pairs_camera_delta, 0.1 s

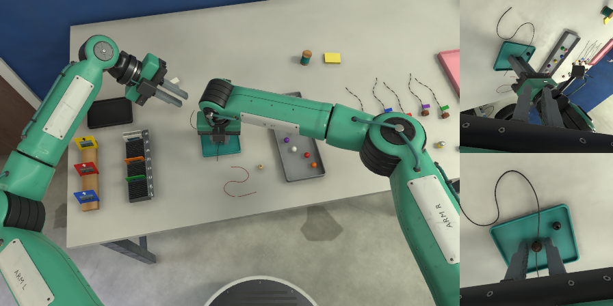R -28 -37 941, 0 41 91, 100 0 0, 25. L -124 -136 822, 75 36 55, 62 -65 -43, 16. Camera 863, 0 -40 -92

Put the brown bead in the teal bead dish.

R: position x=+0 y=-2 z=-4 rotation rx=+0.1 ry=-0.1 rz=+0.0 | L: position x=+0 y=+0 z=+0
